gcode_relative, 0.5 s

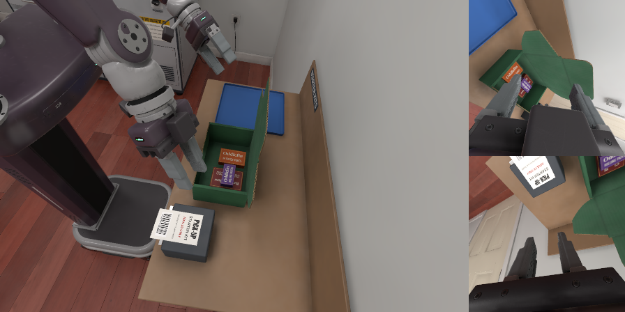R 449 -199 298, 44 -28 -86, 34 93 -13, 36. L 448 163 289, 73 -35 -59, 39 -50 77, 82. Base. Camera 520 -401 656, 0 58 -81, 98 14 10

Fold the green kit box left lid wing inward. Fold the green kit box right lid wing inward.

T1 G91 G1 X50.7 Y17.3 Z-6.4 A5.2 B-2.1 C34.5 S35.9
T2 G91 G1 X33.2 Y12.3 Z10.0 A15.5 B-9.1 C-37.9 S81.6
